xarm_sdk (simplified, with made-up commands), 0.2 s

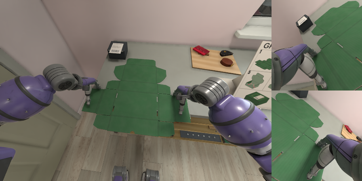R 429 -183 824, -15 -1 -99, 99 3 -15, 96, tips 15 -12 123, 21 106 124, 4 106 126, -13 107 122. L 437 259 824, -16 1 -99, -98 8 16, 96, tips 15 12 123, 24 -104 125, 6 -105 125, -10 -40 66. Base. Head 5 55. Camera 161 7 1291, 57 5 -82, 9 -100 0
right.set_servo_cartesian([428.5, -182.9, 823.7, -171.1, 0.2, 91.6])
right.set_gripper_position(850)
right.move_thumb(15.0, -12.3, 123.0)
right.move_index(21.0, 105.7, 124.2)
right.move_middle(3.9, 106.1, 125.6)
right.move_ring(-12.5, 106.7, 121.6)
left.set_servo_cartesian([436.6, 259.5, 823.8, 170.7, 0.0, -94.6])
left.set_gripper_position(850)
left.move_thumb(15.1, 12.3, 123.0)
left.move_index(23.9, -103.7, 124.9)
left.move_middle(6.5, -105.5, 125.2)
left.move_ring(-9.8, -40.2, 66.4)
base.move(0.0, 0.0, 0.0)
head.move(5.4, 55.4)

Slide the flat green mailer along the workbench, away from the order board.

right.set_servo_cartesian([427.5, -182.5, 819.9, -170.0, 0.1, 91.8])
right.move_thumb(14.9, -12.0, 123.1)
right.move_index(21.1, 105.6, 124.3)
right.move_middle(4.9, 104.1, 125.6)
left.set_servo_cartesian([435.9, 259.6, 821.8, 169.9, 0.0, -94.5])
left.move_thumb(15.1, 12.0, 123.1)
left.move_index(23.9, -107.7, 123.9)
left.move_middle(5.6, -104.5, 126.2)
left.move_ring(-9.8, -40.2, 66.3)
head.move(5.2, 55.3)
